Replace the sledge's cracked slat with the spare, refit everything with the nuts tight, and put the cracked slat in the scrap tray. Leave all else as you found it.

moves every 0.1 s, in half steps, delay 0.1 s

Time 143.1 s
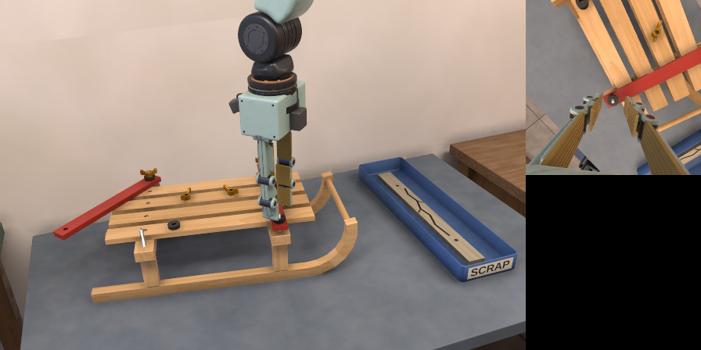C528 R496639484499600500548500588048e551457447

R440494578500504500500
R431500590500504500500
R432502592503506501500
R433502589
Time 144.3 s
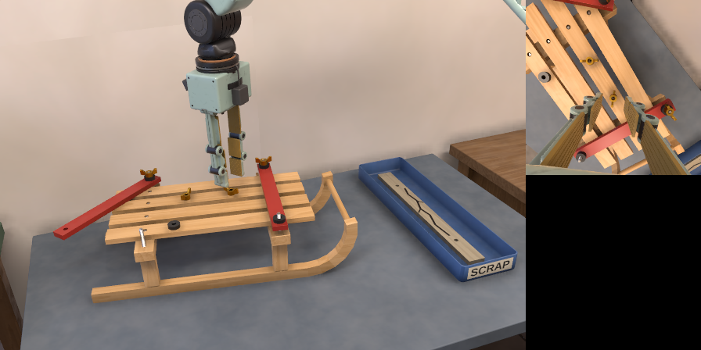C528 R470639519501600500554500584048e539475465

R499524498501502502500
R499544498
R500546500501502502500
R500532500
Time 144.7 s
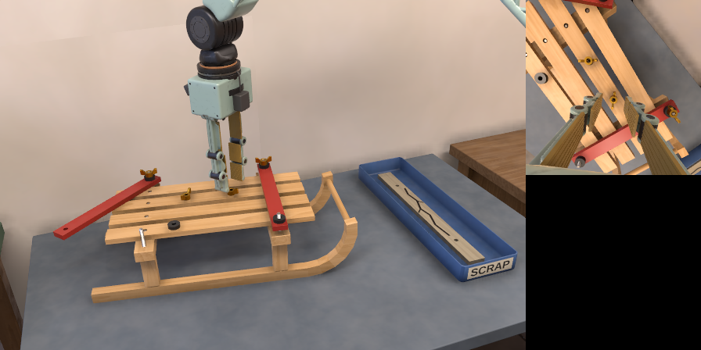C528 R471644519500600500555500584048e537477466

R500514500
hold
hold
R500500500500500500460
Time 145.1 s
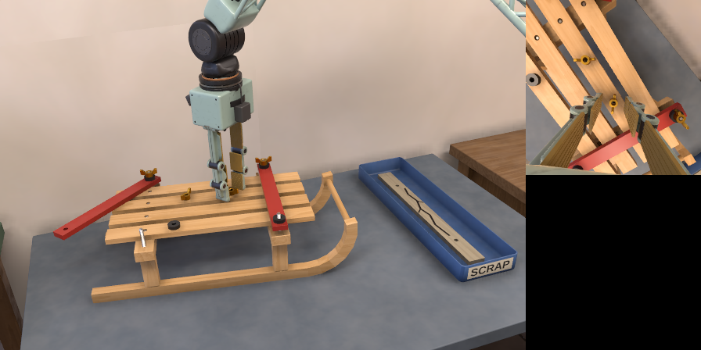C528 R471648519500600500555500584048e536479468

R500502500500500500460
R500500500500500500460
R500500500500500500460
R500500500500500500467
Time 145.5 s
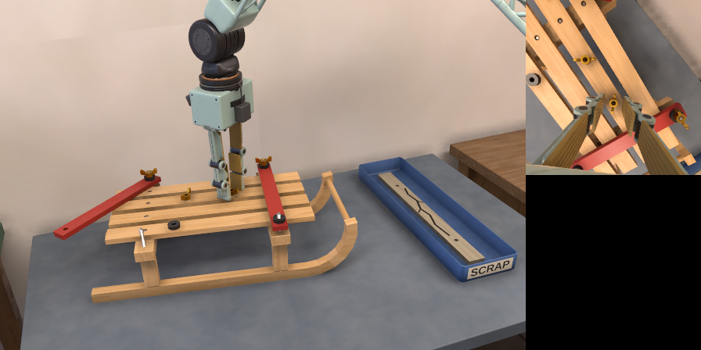C528 R471648519500600500555500584033e536479468

hold
hold
hold
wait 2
R500480500500486500500
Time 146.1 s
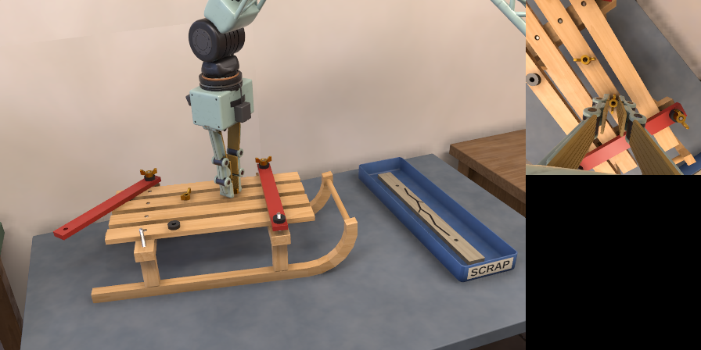C528 R471648519500600500555500584017e536479468

R503462497502470499500
R510454488502448499500
R516464479500432500500
R522476473499424498500
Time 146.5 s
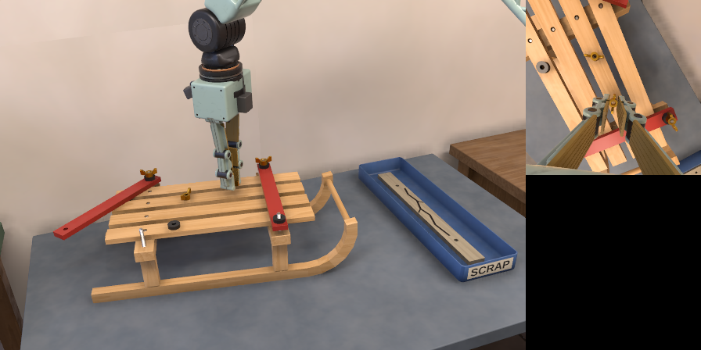C528 R471642518499600501536499593017e539475465

R522482468499422498500
R525488465499422498500
R525490465499422498500
R527492464499422498500
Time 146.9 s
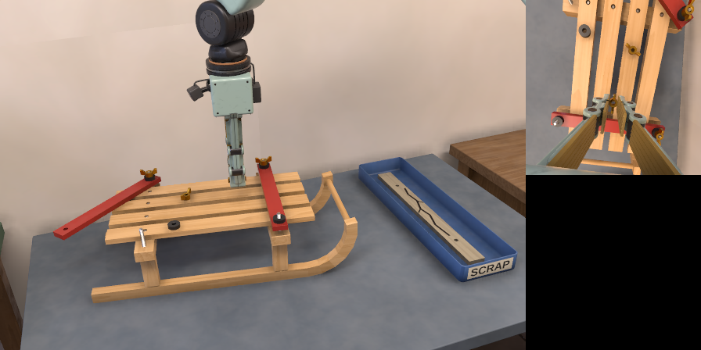C528 R476638511499600501481498598017e543469460

R527496464499422496500
R527498464499422498500
R527498464499422498500
R527500464499422498500
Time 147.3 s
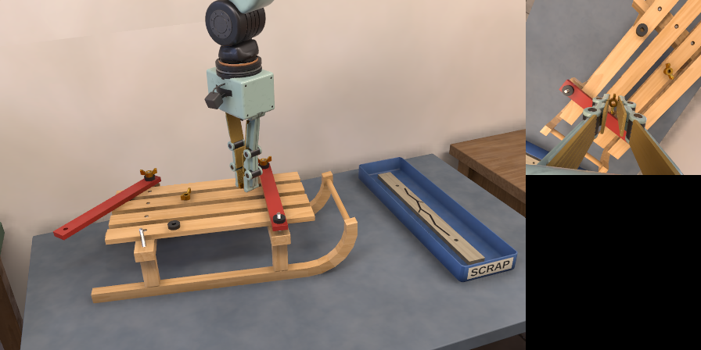C528 R482637504499600501431498572017e546464456

R525500465499422498500
R527500464499420498500
R529500464499422498500
R527502464499422498500
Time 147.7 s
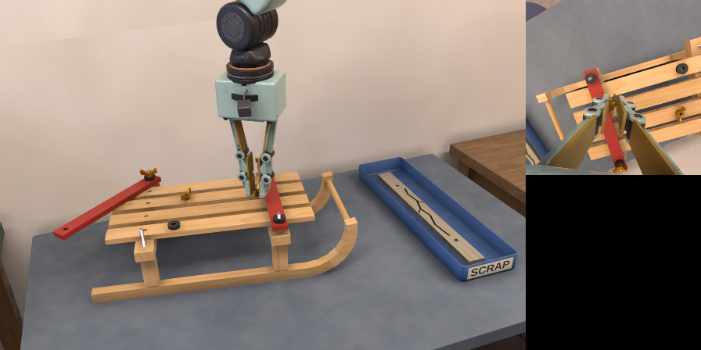C528 R487637496499600501403498523017e549461452

R525502465499422498500
R527502464499422498500
R527504464499422496500
R524508467499426498500
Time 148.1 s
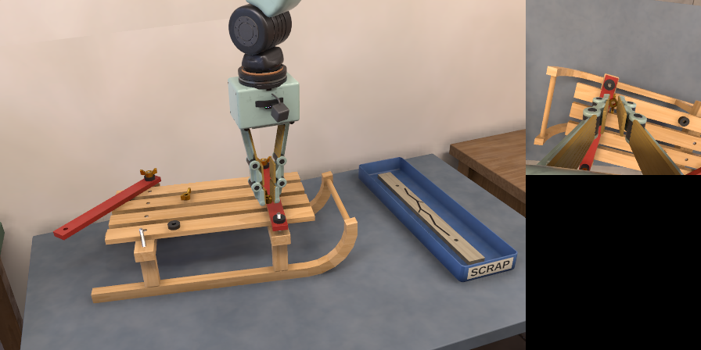C528 R493637489499600501406499466017e551457448

R519510471499434498500
R513506484499460498500
R504502494
hold
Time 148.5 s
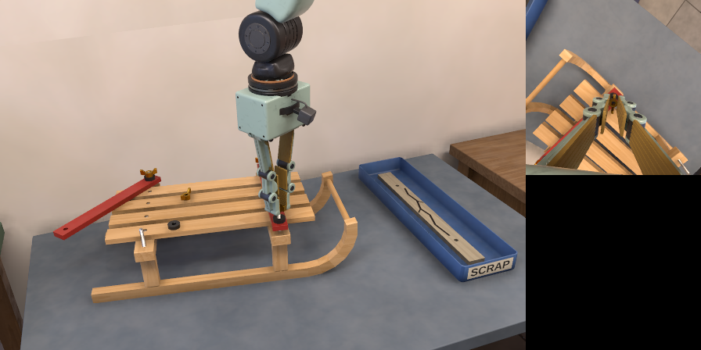C528 R497639483499600501430500429017e552456446

hold
hold
hold
R501504502
R503508501
